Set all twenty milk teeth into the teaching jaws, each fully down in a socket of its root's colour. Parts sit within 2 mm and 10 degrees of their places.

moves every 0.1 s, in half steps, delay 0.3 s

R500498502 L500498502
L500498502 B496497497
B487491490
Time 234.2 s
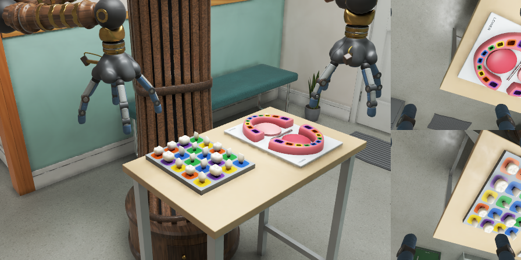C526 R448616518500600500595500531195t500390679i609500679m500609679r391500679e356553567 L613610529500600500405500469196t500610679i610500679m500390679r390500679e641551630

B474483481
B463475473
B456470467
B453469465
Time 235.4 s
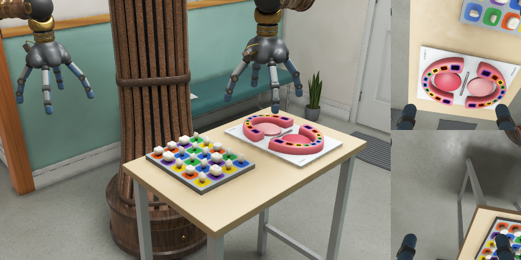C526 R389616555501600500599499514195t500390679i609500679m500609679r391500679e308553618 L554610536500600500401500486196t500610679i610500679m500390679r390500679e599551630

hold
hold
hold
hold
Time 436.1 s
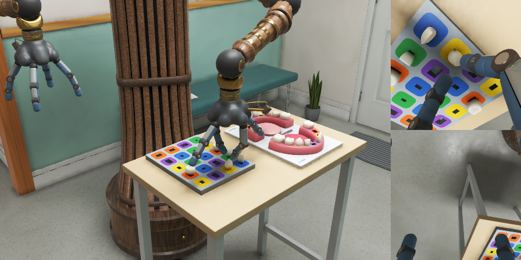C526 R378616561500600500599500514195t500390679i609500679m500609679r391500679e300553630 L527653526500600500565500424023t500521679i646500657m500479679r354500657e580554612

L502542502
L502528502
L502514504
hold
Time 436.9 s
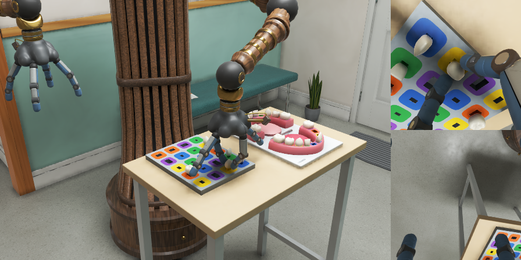C526 R378616561500600500599500514195t500390679i609500679m500609679r391500679e300553630 L527662526500600500565500424023t500521679i646500657m500479679r354500657e578559613

Lt500494500m500506500
Lt500498499m500502499
Lt500495497i498500502m500507496r502500502
L502498502t500492494i493500506m500512492r505500505
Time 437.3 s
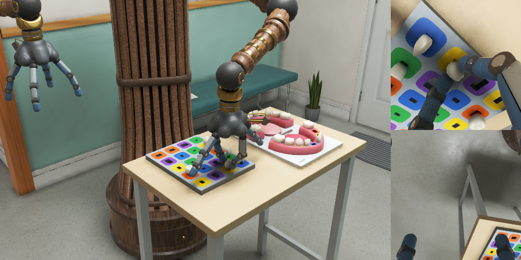C526 R378616561500600500599500514195t500390679i609500679m500609679r391500679e300553630 L527662526500600500565500424016t500517680i646500657m500482680r354500657e578559613

L502490502t500489494i493500506m500516491r508500506
L502476502500498500500i492500506r508500506e499486494
L502456504500494500500i492500506r508500506e505474495
L507438505500488500500i492500506r508500505e512472500
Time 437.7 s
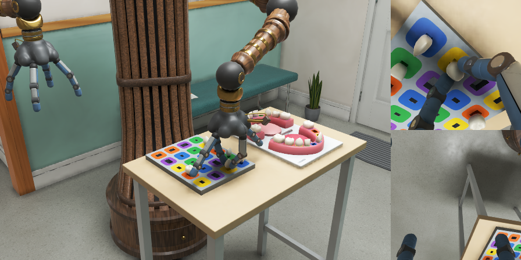C526 R378616561500600500599500514195t500390679i609500679m500609679r391500679e300553630 L527661526500600500565500424014t500517679i641500662m500483678r358500661e578559613

L522426513500482502500i492500505r508500505e528466511
L543426525500478502500i492500505r508500505e541466521
L567444536500478500500i492500505r508500505e553474538
L582466546502478500500i492500505r508500505e556484547
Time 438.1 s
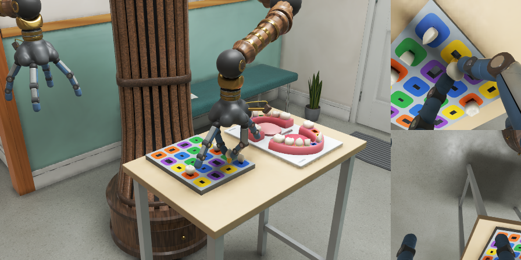C526 R378616561500600500599500514195t500390679i609500679m500609679r391500679e300553630 L528651527500600499570499428014t500516679i633500668m500483678r368500668e580554613

L587484550502478502500i492500504r509500505e555492552
L587494548502478502500r508500504e551498556
L589498549502478500500e547500557
L589500549500478500500i496500502r504500502e546500559
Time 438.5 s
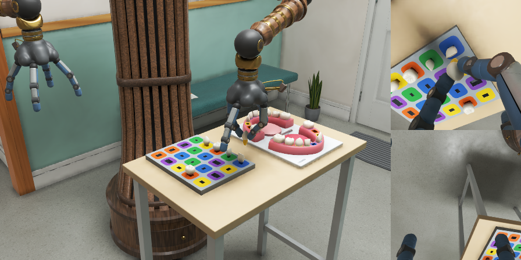C526 R378616561500600500599500514195t500390679i609500679m500609679r391500679e300553630 L543641535500600499581499441014t500516679i623500674m500483678r377500673e593547622

L587500550500478500500e541500557
L587498550502478500500e538500558
L587498550502478500500e533500556
L587500548500478500500e532500559
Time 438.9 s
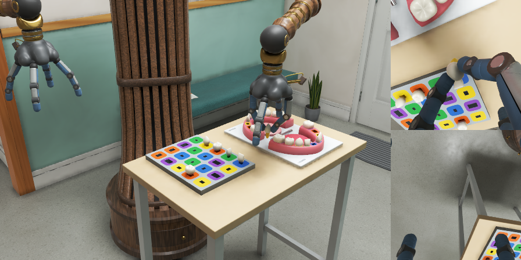C526 R378616561500600500599500514195t500390679i609500679m500609679r391500679e300553630 L565641547500600499591500458014t500516679i617500677m500483678r384500677e608546640

L587500548500478500500e530498559
L587498550502478500500e525500553
L587498550502478500500e523500556
L587502548500478500500e521498556
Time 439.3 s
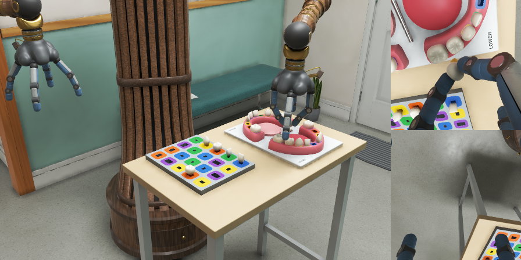C526 R378616561500600500599500514195t500390679i609500679m500609679r391500679e300553630 L584641557500600499597500474014t500516679i616500677m500483678r385500677e616546655

L580504544500478498500
L569506540502480498500
L548512530502482500500
L529514519500484500500
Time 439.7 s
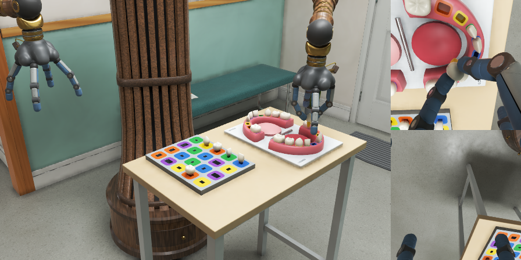C526 R378616561500600500599500514195t500390679i609500679m500609679r391500679e300553630 L601641567499600500599500489014t500516679i616500677m500483678r385500677e620545665

L513508508
hold
hold
L498498502
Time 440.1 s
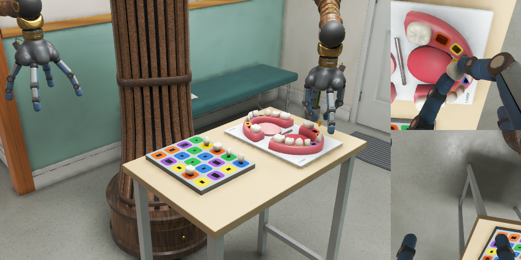C526 R378616561500600500599500514195t500390679i609500679m500609679r391500679e300553630 L611644572499600500600501502014t500516679i616500677m500483678r385500677e622548673

L498500502
L498510500
L498522500
L498530500
L498530502e495512489
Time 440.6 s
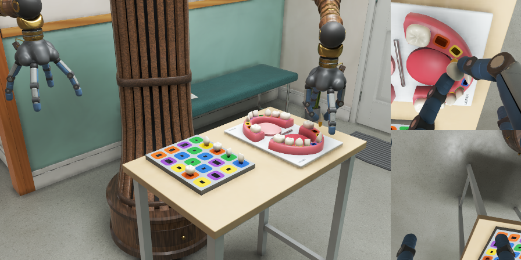C526 R378616561500600500599500514195t500390679i609500679m500609679r391500679e300553630 L611645572500600500600500502014t500516679i616500677m500483678r385500677e622548673

L496528502
L498524502
L498524502
L498524502
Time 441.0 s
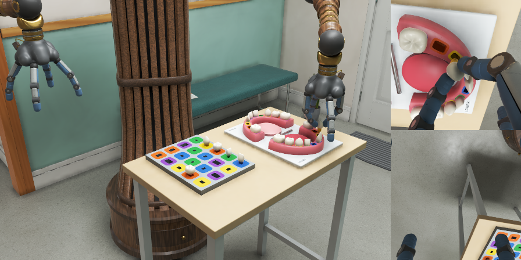C526 R378616561500600500599500514195t500390679i609500679m500609679r391500679e300553630 L611651572500600500600500502014t500516679i616500677m500483678r385500677e621551672

L498524502
L498526502
L498518502500498500500
hold
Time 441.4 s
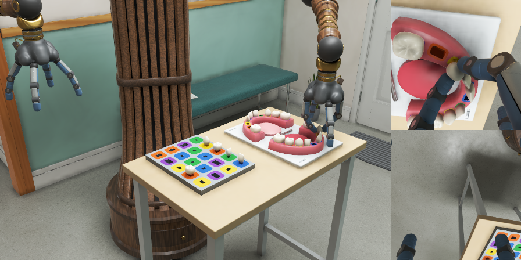C526 R378616561500600500599500514195t500390679i609500679m500609679r391500679e300553630 L611657572500600500600500502014t500516679i616500677m500483678r385500677e620554671

hold
L498502502t500492496m501511495
L498498502t500497498m500504498
L498492502t500501500m500499500
L496482502t500501500m500499500
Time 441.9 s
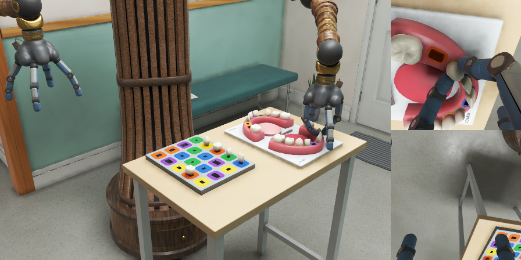C526 R378616561500600500599500514195t500390679i609500679m500609679r391500679e300553630 L611658572500600500600500503014t500516679i616500677m500483678r385500677e619555671

L490464497500494500500t500501500m500498500
L477452491500488500500m500499500e500478486
L447458476500484500500t500502500i515500492m500499500r485500492e494480467
L423470463500480500500i522500487r483500491e486492449
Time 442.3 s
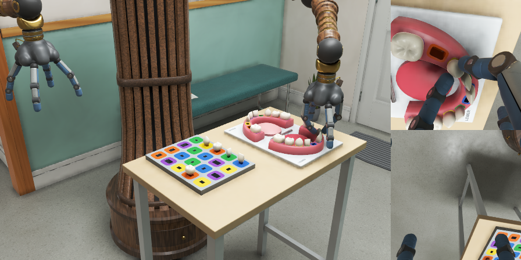C526 R378616561500600500599500514195t500390679i609500679m500609679r391500679e300553630 L610656572500600500600500503016t500518679i616500677m500482679r385500677e620555671

L410484457500478500500i523500486m500499500r483500490e478506438
L408492455500480500500i515500489r484500489e474510437
L406496457500480500500i510500492r486500489e469512433
L408496457500480500500e468510436
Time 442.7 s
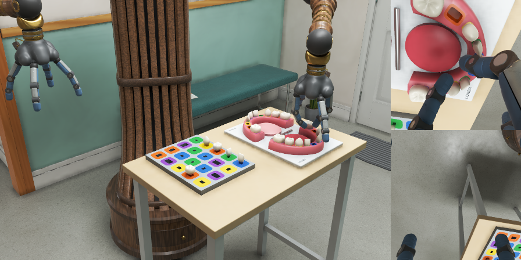C526 R378616561500600500599500514195t500390679i609500679m500609679r391500679e300553630 L595648564500600500598500519019t500520679i635500666m500481679r369500669e618551663

L408498457500480500500i504500497r494500495e463514434
L408498457500478500500e460516435
L408498457498478500500e455514431
L410498455498480500500e451514432
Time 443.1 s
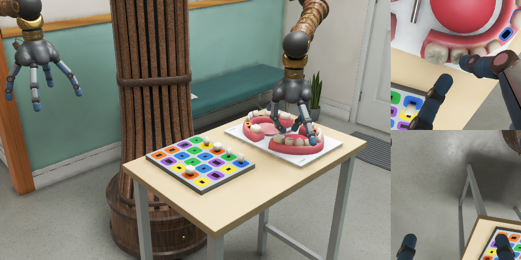C526 R378616561500600500599500514195t500390679i609500679m500609679r391500679e300553630 L575648554500600500594499534020t500520679i645500658m500480679r355500659e611553649

L410502457500480502500i501500499e447514432
L410504459500480502500e443514433
L417508462498480500500e447516444
L430514469498480500500i502500498e450518452
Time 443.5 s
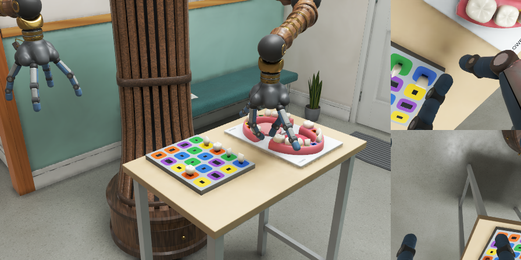C526 R378616561500600500599500514195t500390679i609500679m500609679r391500679e300553630 L554648543500600501587500550020t500520679i645500659m500480679r354500657e601556634

L453520480498482500500
L476522489498486500500
L492514497
hold
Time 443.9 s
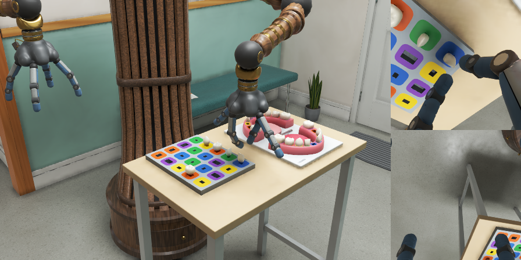C526 R378616561500600500599500514195t500390679i609500679m500609679r391500679e300553630 L539651536500600500578500562020t500520679i644500659m500480679r354500657e591559624

hold
L500498502500500500500
hold
L500502502
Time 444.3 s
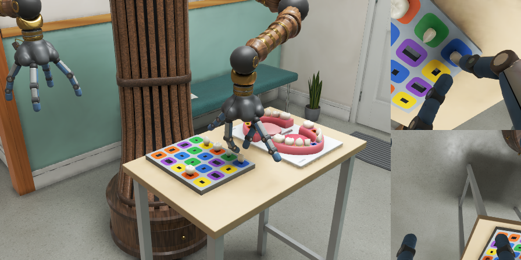C526 R378616561500600500599500514195t500390679i609500679m500609679r391500679e300553630 L538653535500600500576500565020t500520679i644500659m500480679r354500658e590561624

L502520502
L502536504
L502538504
L502528502
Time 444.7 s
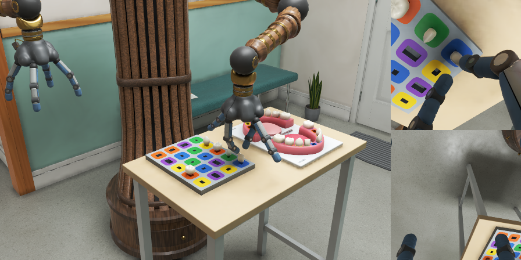C526 R378616561500600500599500514195t500390679i609500679m500609679r391500679e300553630 L538655535500600500576500565020t500520679i644500659m500480679r354500658e589562623

L500514502
hold
hold
hold
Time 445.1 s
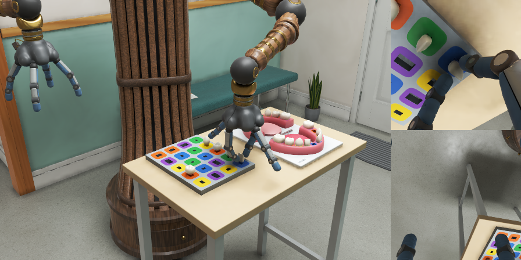C526 R378616561500600500599500514195t500390679i609500679m500609679r391500679e300553630 L538662535500600500576500565020t500520679i644500659m500480679r354500658e588566624

L502500502t500497500i502500498m500502500
L502502502t500495500m500505500
L500502502t500495500
Lt500495500m500505500
Lm500503500
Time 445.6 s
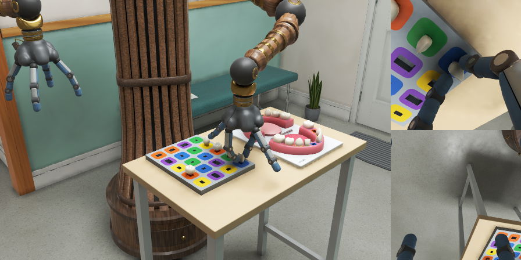C526 R378616561500600500599500514195t500390679i609500679m500609679r391500679e300553630 L538662535500600500576500565019t500519679i644500660m500481679r354500658e588566624

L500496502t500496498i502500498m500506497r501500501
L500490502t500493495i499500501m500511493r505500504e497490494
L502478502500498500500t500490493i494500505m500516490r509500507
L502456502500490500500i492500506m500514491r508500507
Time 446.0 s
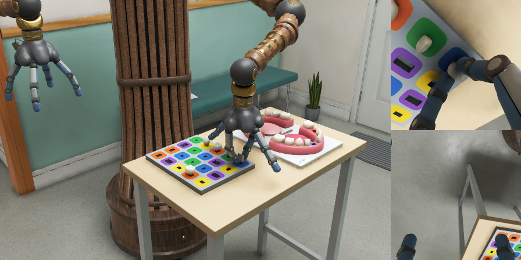C526 R378616561500600500599500514195t500390679i609500679m500609679r391500679e300553630 L538662535500600500576500565011t500514680i643500660m500484680r354500658e588566624

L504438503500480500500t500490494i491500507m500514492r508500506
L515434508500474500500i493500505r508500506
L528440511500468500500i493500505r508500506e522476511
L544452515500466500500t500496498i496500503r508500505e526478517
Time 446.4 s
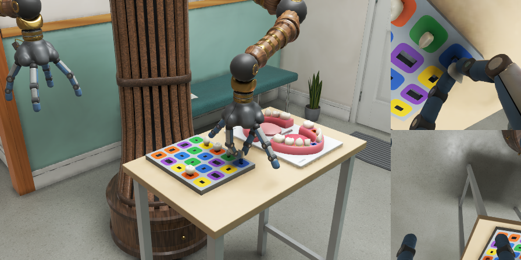C526 R378616561500600500599500514195t500390679i609500679m500609679r391500679e300553630 L538655535500600500573500569008t500514678i636500666m500486678r362500664e590562624

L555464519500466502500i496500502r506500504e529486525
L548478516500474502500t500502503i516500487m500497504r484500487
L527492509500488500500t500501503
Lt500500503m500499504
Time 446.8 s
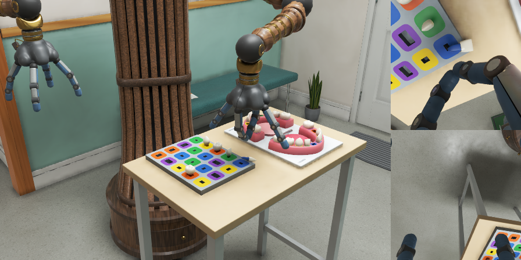C526 R378616561500600500599500514195t500390679i609500679m500609679r391500679e300553630 L545643538500600500554500584000t500508675i630500671m500493674r372500672e597557629

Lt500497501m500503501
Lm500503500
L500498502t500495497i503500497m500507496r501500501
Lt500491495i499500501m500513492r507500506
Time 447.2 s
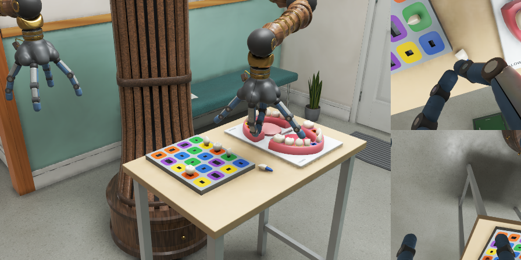C526 R378616561500600500599500514195t500390679i609500679m500609679r391500679e300553630 L550642539500600500546500589000t500509679i641500662m500490679r355500659e598557631

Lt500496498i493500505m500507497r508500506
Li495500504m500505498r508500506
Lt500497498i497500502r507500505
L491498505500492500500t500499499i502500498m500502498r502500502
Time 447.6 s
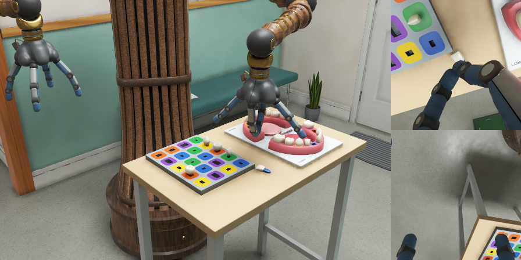C526 R378616561500600500599500514195t500390679i609500679m500609679r391500679e300553630 L550642539500600500546500589000t500507679i640500663m500492679r358500661e598557631

L479498511500480500500t500506500i506500495m500495499r495500497
L473500513500472500500t500511500i509500492m500489500r490500492
L471500512500466500500i508500493r491500493
L471500512500464500500i505500496
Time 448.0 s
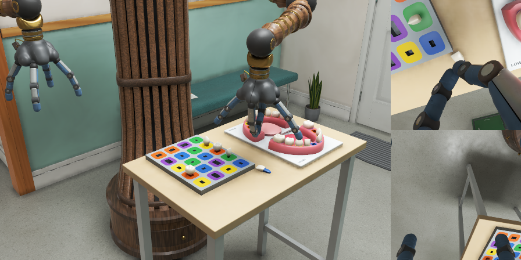C526 R378616561500600500599500514195t500390679i609500679m500609679r391500679e300553630 L548642539500600500542500591000t500508679i637500665m500492679r364500666e598558631

L473498511500464500500r495500496e489512493
L473498511500464500500m500499500e491506493
L473498511500464500500r498500498
L471502512500464502500
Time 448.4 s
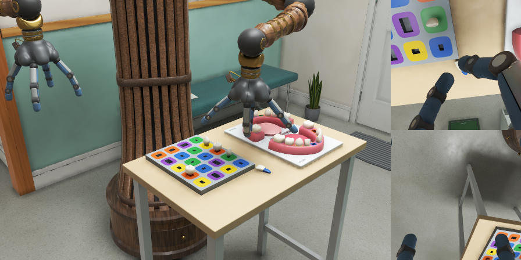C526 R378616561500600500599500514195t500390679i609500679m500609679r391500679e300553630 L543642541500600500521500598017t500518679i646500658m500482679r357500660e597560631

L473504511500464502500
L475510511500464500500
L477512511500464500500e485518494
L479518511500464500500e485518494
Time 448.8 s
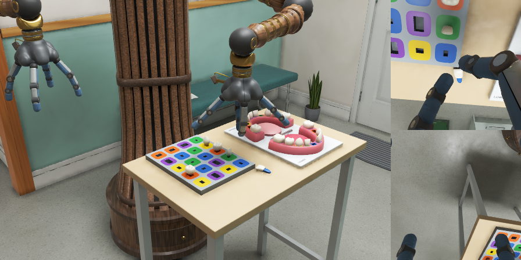C526 R378616561500600500599500514195t500390679i609500679m500609679r391500679e300553630 L536642544500600500489500599018t500519679i646500657m500481679r354500657e594564630

L485520508500464500500
L487524506500464500500
L491526505498464500500
L495528505498468500500
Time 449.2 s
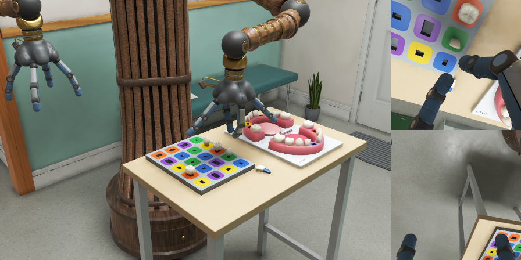C526 R378616561500600500599500514195t500390679i609500679m500609679r391500679e300553630 L531646545500600500461500592018t500519679i646500657m500481679r354500657e592568630

L499526504500474500500
L500516502500484500500e492508497
L500506502
hold
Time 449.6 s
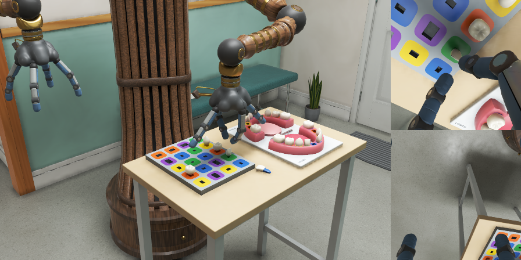C526 R378616561500600500599500514195t500390679i609500679m500609679r391500679e300553630 L529652546500600500439500579018t500519679i646500657m500481679r354500657e589575631

hold
L502518504
L502538504
L500538502
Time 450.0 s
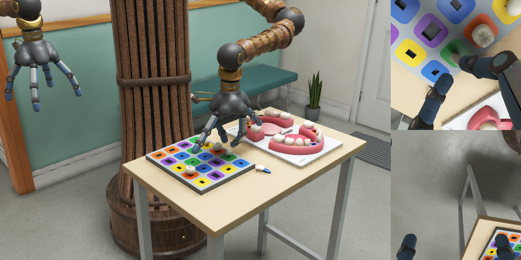C526 R378616561500600500599500514195t500390679i609500679m500609679r391500679e300553630 L529653546500600500435500576018t500519679i646500658m500481679r354500657e589574631

L500526502
L500514502
hold
hold
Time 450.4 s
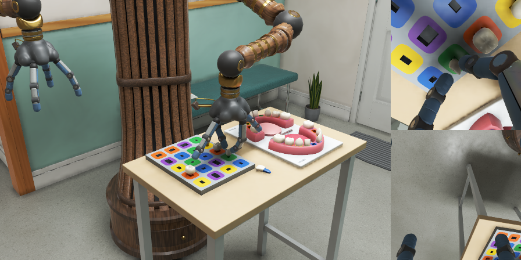C526 R378616561500600500599500514195t500390679i609500679m500609679r391500679e300553630 L529660546500600500435500576018t500519679i646500658m500481679r354500657e588578632

L502500502t500497500m500503500
L502502502t500495500m500505500
Lt500495500m500505500
Lt500495500m500506500
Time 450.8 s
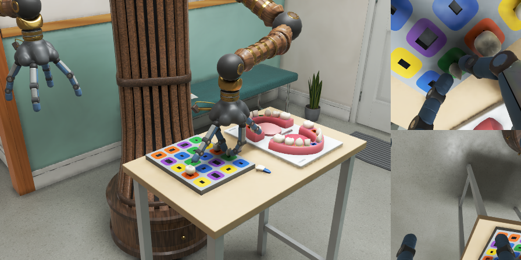C526 R378616561500600500599500514195t500390679i609500679m500609679r391500679e300553630 L529662546500600500435500576017t500518679i646500658m500482679r354500657e587579632

Lt500494500m500506500
Lt500496497i499500501m500506496r501500501
L502490502t500493495i496500504m500512492r506500505
L502480502t500490493i492500507m500516489r507500506e503488494
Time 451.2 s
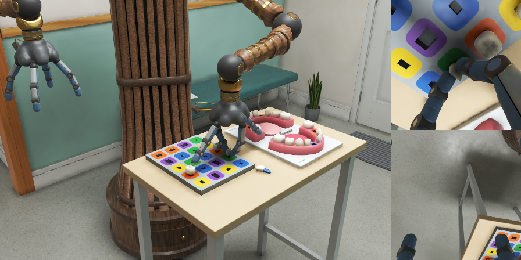C526 R378616561500600500599500514195t500390679i609500679m500609679r391500679e300553630 L529662546500600500435500576009t500514680i646500658m500486680r354500657e587579632

L500470502t500490494i491500507m500515491r508500506e505482491
L500468502t500489494i492500507r508500506
L500478502i492500506r508500506
Lt500490494i492500505r508500505
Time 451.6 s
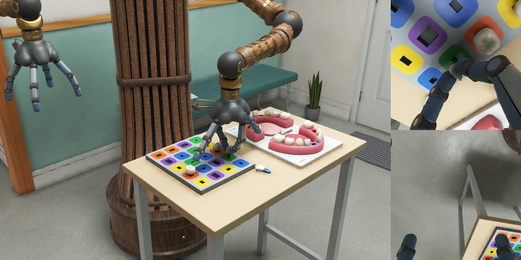C526 R378616561500600500599500514195t500390679i609500679m500609679r391500679e300553630 L529658546500600500435500576006t500513679i639500663m500487679r360500663e589577631

Li492500505r508500505
L502498502i493500504r508500505
Li493500504r508500505
Li493500504r509500505
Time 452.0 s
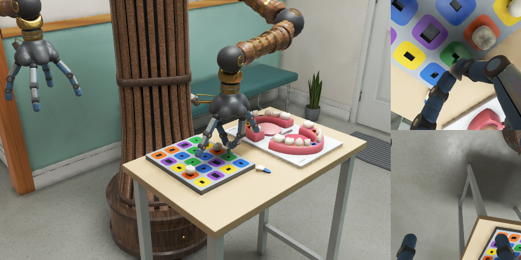C526 R378616561500600500599500514195t500390679i609500679m500609679r391500679e300553630 L529656546500600500435500576006t500513679i629500671m500487679r371500670e589576631

hold
Li496500502r505500502
L502500504r504500502
hold
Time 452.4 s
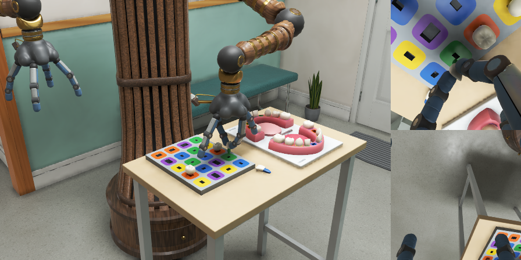C526 R378616561500600500599500514195t500390679i609500679m500609679r391500679e300553630 L529655546500600500435500576006t500513679i622500674m500487679r379500675e589575631

Li498500501r502500501
hold
L500488502500504500500
L502468504500508500500
L508450515500510500500
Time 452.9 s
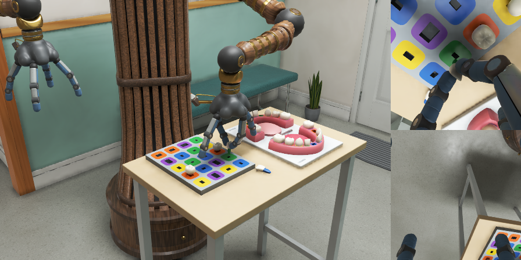C526 R378616561500600500599500514195t500390679i609500679m500609679r391500679e300553630 L529656546500600500435500576006t500513679i619500676m500487679r384500677e589576631

L519440536500514502500e533472518
L531444557500516502500e547472536
L539460572500516500500e549484552
L542478581500516500500e548492562
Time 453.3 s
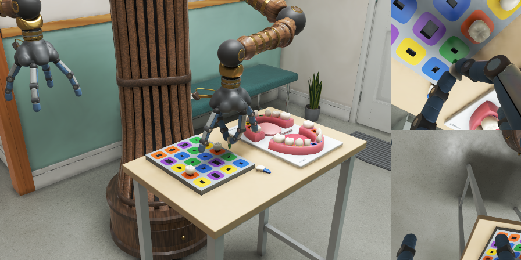C526 R378616561500600500599500514195t500390679i609500679m500609679r391500679e300553630 L530650547500600500439500579006t500513679i618500676m500487679r384500677e591573632

L545490583502516500500e545496567
L545498583502516500500e541498571
L545500585502516502500e540496576
L545500585502516502500e538494578
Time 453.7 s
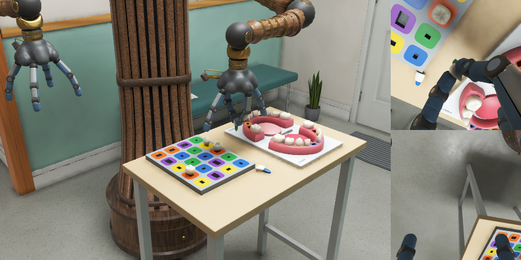C526 R378616561500600500599500514195t500390679i609500679m500609679r391500679e300553630 L537641562500600499450501586006t500513679i618500676m500487679r384500677e603569644

L545500585502516500500e534492578
L545500585502516500500e530488579
L545500583502516500500e528484581
L543500583502516500500e525484584
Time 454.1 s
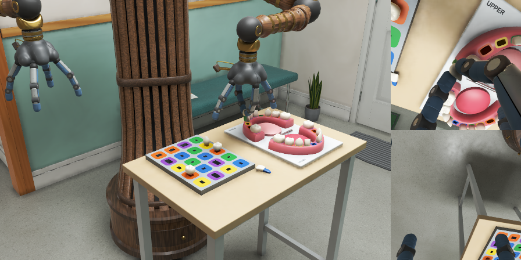C526 R378616561500600500599500514195t500390679i609500679m500609679r391500679e300553630 L547640580499600499461501592006t500513679i618500676m500487679r384500677e612568662

L543502583502516500500e521484586
L542504581502516500500e517482585
L540506576502516500500e514478581
L532510562502516500500
